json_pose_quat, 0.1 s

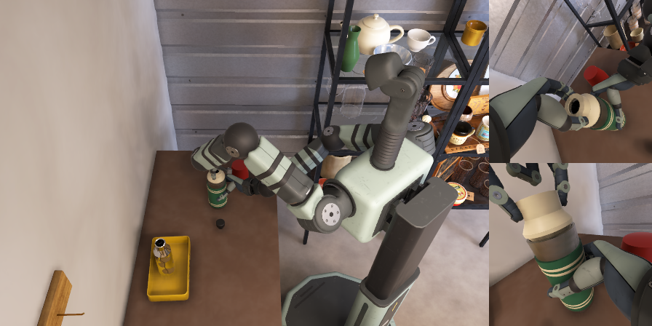R 523 245 73, 30 86 -41, 94 -33 1, 68, tips 13 -2 105, 18 82 107, 4 75 107, -10 76 103. L 522 241 184, 0 0 -100, -66 75 0, 39, tips 13 -11 104, 20 -63 105, 5 -62 105, -8 -36 47. Base. Camera -346 823 1425, 51 -42 -76, -64 -77 0
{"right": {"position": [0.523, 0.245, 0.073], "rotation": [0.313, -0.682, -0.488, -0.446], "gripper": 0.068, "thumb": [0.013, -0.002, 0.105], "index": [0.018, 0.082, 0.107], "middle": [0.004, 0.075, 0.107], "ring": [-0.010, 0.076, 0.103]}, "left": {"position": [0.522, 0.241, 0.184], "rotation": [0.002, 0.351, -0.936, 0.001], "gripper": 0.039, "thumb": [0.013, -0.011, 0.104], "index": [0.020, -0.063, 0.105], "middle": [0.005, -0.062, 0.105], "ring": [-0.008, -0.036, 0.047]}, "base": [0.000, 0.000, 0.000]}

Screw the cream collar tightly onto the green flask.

{"right": {"position": [0.524, 0.245, 0.073], "rotation": [0.314, -0.683, -0.487, -0.444], "gripper": 0.053, "thumb": [0.013, 0.025, 0.106], "index": [0.018, 0.071, 0.108], "middle": [0.004, 0.063, 0.106], "ring": [-0.010, 0.070, 0.103]}, "left": {"position": [0.521, 0.241, 0.182], "rotation": [0.002, 0.119, -0.993, 0.003], "gripper": 0.024, "thumb": [0.015, -0.036, 0.100], "index": [0.019, -0.051, 0.103], "middle": [0.005, -0.049, 0.101]}}
